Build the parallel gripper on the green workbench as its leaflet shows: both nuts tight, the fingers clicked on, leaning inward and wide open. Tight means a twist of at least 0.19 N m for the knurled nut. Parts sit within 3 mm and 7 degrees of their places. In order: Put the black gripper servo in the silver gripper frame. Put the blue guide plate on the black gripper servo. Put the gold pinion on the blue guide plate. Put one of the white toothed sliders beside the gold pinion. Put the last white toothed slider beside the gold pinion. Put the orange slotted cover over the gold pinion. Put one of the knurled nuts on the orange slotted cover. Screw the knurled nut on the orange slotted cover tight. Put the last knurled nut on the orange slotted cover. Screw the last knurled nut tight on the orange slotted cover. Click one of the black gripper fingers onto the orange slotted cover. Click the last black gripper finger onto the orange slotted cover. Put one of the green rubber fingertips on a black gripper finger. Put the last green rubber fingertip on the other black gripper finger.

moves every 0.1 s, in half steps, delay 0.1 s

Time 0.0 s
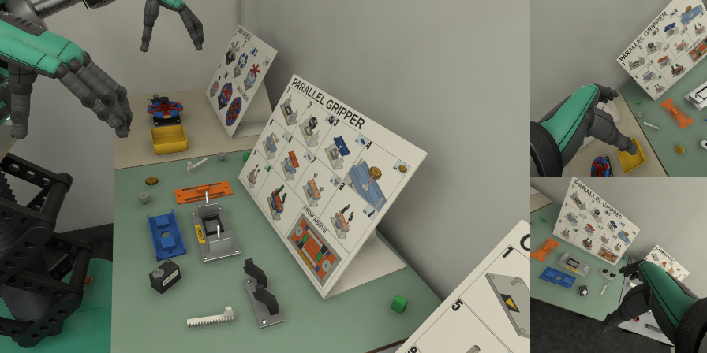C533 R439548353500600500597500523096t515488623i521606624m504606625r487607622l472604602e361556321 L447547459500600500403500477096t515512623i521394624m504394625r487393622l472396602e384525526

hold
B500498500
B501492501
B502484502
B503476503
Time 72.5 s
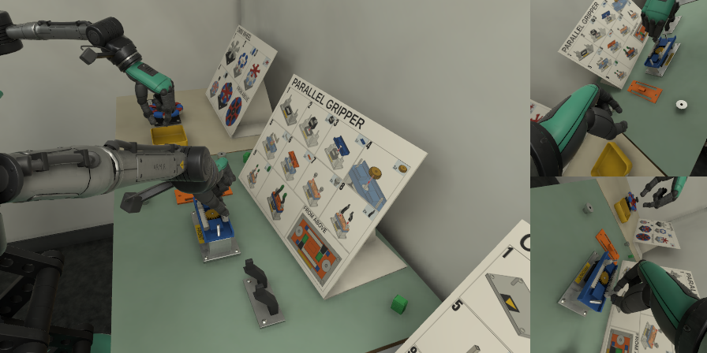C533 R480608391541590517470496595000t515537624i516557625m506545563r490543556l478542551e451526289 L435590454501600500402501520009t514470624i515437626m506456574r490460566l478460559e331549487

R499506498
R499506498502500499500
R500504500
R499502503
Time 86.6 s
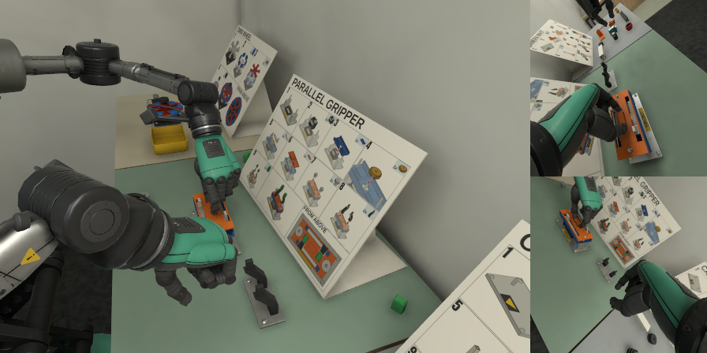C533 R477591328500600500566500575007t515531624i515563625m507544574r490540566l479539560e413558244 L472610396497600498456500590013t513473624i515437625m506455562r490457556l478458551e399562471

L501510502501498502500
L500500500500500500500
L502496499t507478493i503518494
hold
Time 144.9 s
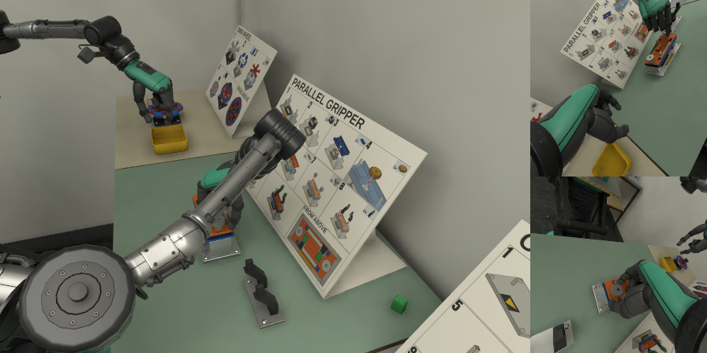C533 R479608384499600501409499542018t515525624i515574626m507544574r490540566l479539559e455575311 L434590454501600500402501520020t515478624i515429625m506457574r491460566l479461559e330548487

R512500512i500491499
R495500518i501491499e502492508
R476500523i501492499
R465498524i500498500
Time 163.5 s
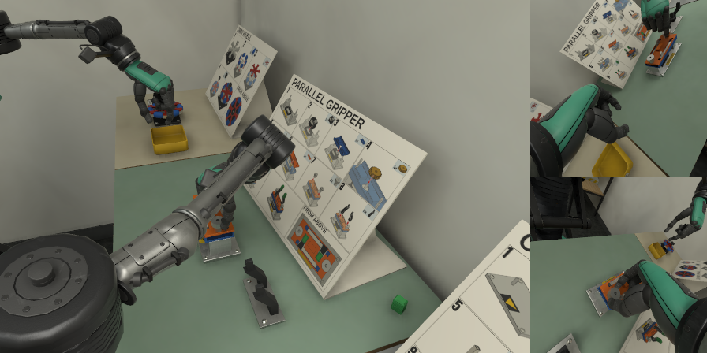C533 R476609385500600502422498562012t518527625i516564626m507545562r490543556l478542551e457562299 L434590454501600500402501520020t515478624i515429625m506457574r491460566l479461559e330548487

Rt501495499i500505499m500500501r500499501l500500501
Rt498493499i499507499m500499505r500498504l500498504
Rt497495500i499505500m500498507l500499503
Rt497499500m499498508r500499506l501498505
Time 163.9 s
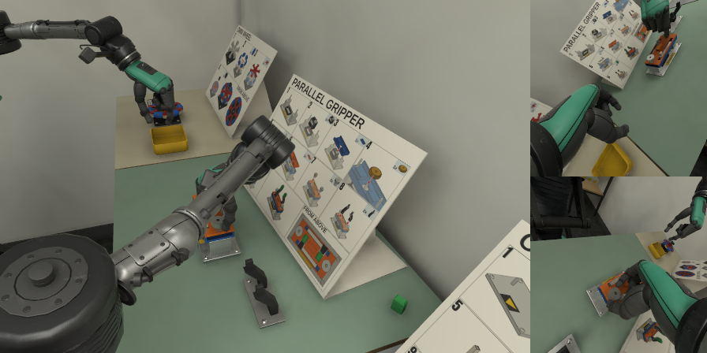C533 R476609385500600502422498562020t518522624i516570625m507544566r490541558l478540553e457562299 L434590454501600500402501520020t515478624i515429625m506457574r491460566l479461559e330548487

Rt498501500m499500506l501500503
Rm500500504r500500502l500500503
Rr500500502l500500502
Rm500500502r500500502
hold
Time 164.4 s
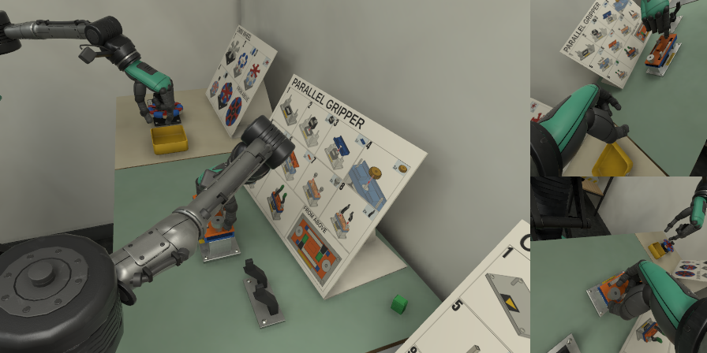C533 R476609385500600502422498562020t516522624i515571626m507543573r490541563l478540558e457562299 L434590454501600500402501520020t515478624i515429625m506457574r491460566l479461559e330548487

R500498500r500500502l501500501
R499484498
R498468496r500499501
R506462481500490500500
R519462462500476500500
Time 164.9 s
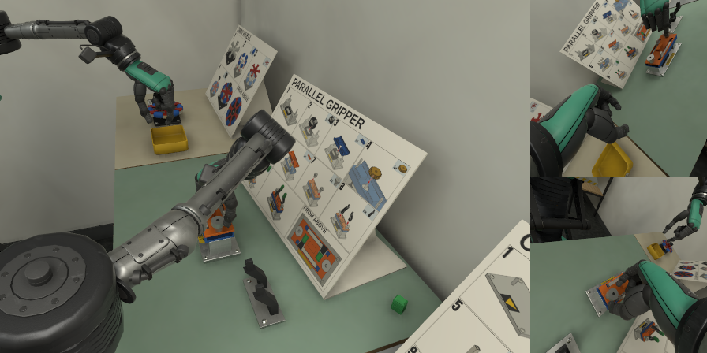C533 R476606385500600502422498563020t516522624i515571626m506543574r490541566l479540559e457561298 L434590454501600500402501520020t515478624i515429625m506457574r491460566l479461559e330548487

R527474447498462501500l500499501
R532490438497452499500e505482515
R532498438497446499500
R531498440497442499500
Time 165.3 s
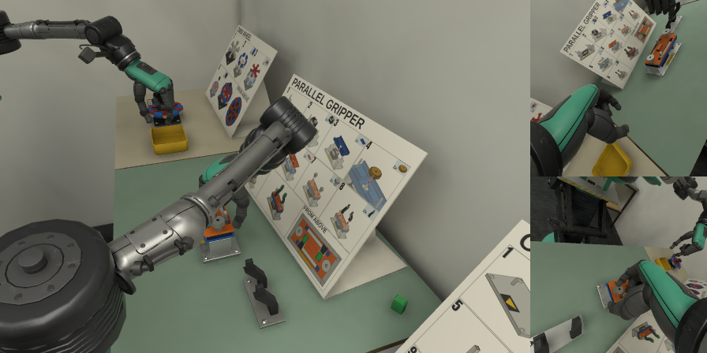C533 R482600374500600502408499540020t516522624i515571626m506543574r490540566l479539560e458558300 L434590454501600500402501520020t515478624i515429625m506457574r491460566l479461559e330548487

R531500440498442496500e505480520
R531502440498442496500e503464512
R528504439497446499500e503462510
R529506441497452499500e500462504
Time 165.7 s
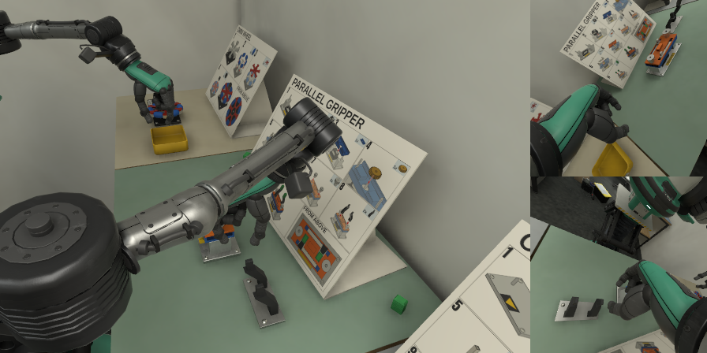C533 R488601363501600502400501504020t516522624i515571626m506543574r490540566l479539560e459553303 L434590454501600500402501520020t515478624i515429625m506457574r491460566l479461559e330549487

R528508448499462498500e497466499
R523512455499472498500e498476496
R514514469499482498500
R507516483
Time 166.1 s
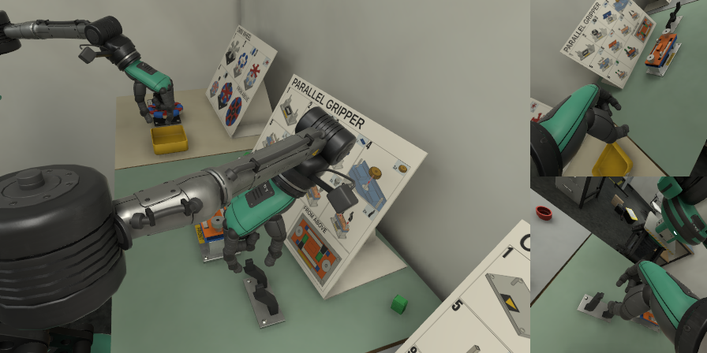C533 R495603350501600502405502470020t516522624i515571626m506543574r490540566l479539560e459546303 L434590454501600500402501520020t515478624i515429625m506457574r491460566l479461559e330548487

R504512494
hold
hold
hold
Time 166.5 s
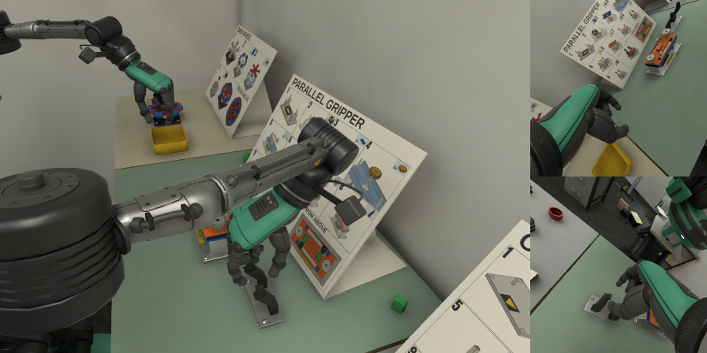C533 R496605348501600501406502467020t516522624i515571626m506543574r490540566l479539560e459547303 L434590454501600500402501520020t515478624i515429625m506457574r491460566l479461559e330548487

hold
R500508500499500498500t500504500i500496500
R503518501498498496500t500509498i501490498m500500499l500501499
R503526501t500501500i500498500m500501500
R501528502499500498500t500503499i500496499
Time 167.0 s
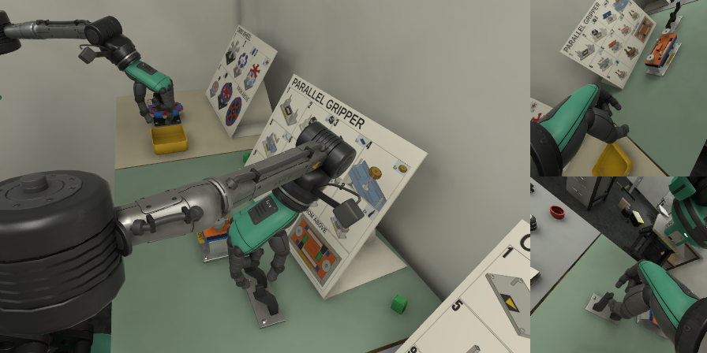C533 R497608348503600501406503466011t516527623i516565625m506543574r490540566l478539559e459548303 L434590454501600500402501520020t515478624i515429625m506457574r491460566l479461559e330548487

R500522500t501514496i502485495m500500498r500501498l501500498
R500514500t500501500i500498500m500500501r500501500l501500501
Rt500509498i501492498m500500498r500500499l501500499
Rt499492503i498511503m500500501r500500501l500500501
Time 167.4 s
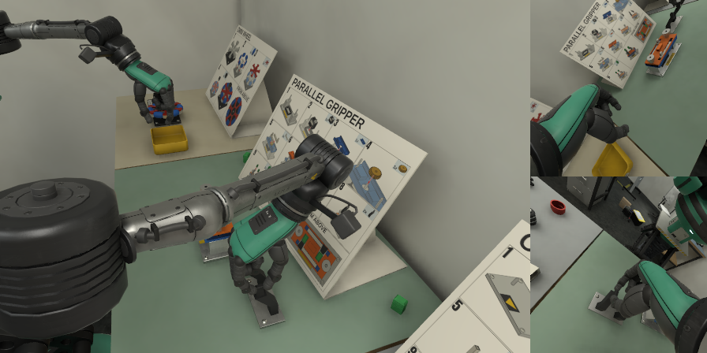C533 R497612348503600500406503466004t516532622i516560624m506543574r490541565l479539559e459550303 L434590454501600500402501520020t515478624i515429625m506457574r491460566l479461559e330548487

Ri498508502m500500501
Ri498509502
Ri500502500
Rt500506500i500496500
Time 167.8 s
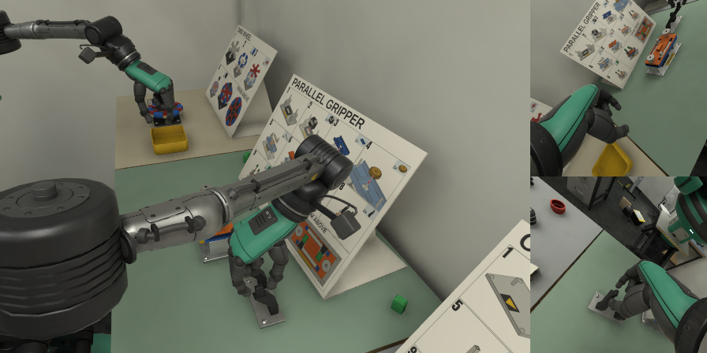C533 R497612348503600500406503466014t515526625i515567626m506544574r490540566l479539559e459550303 L434590454501600500402501520020t515478624i515429625m506457574r491460566l479461559e330548487

Rt500508500i501494500
hold
Rt500506500i501494500
Rt500506500i500494500
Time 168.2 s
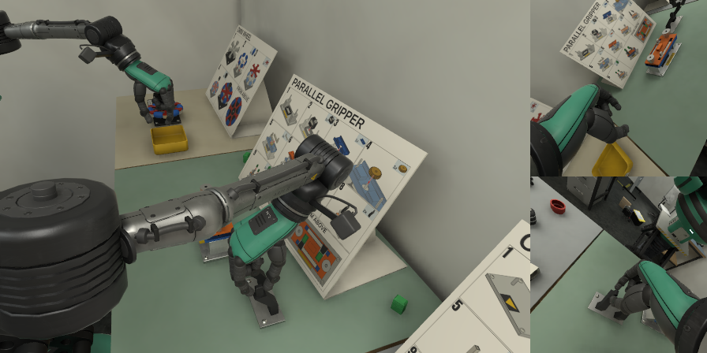C533 R497612348504600500406503466004t515533625i516562626m506544574r490540566l479539559e459550303 L434590454501600500402501520020t515478624i515429625m506457574r491460566l479461559e330548487

Rt500506500i500494500
Rt501506498i501494498
Rt502515494i503484494m500500497r500500498l500500498
Rt503525489i505475488r500500497
